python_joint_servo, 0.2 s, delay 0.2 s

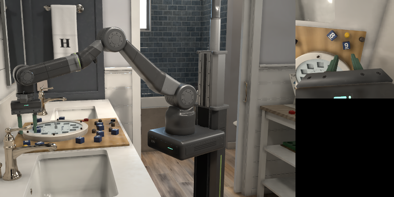R joints 9 60 44 0 77 -84, 727 -172 972, 0 0 -100, 97 -26 0, 41. Torso joints 488. Base. Camera 1070 1091 1315, -59 -79 -17, -80 60 0
arm.servo_j([0.155, 1.040, 0.766, -0.005, 1.338, -1.465])
arm.gripper.move(0.041)
torso.move(0.488)
base.move(0.000, 0.000, 0.000)

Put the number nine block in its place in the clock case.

arm.servo_j([0.111, 1.078, 0.729, 0.000, 1.337, -1.462])
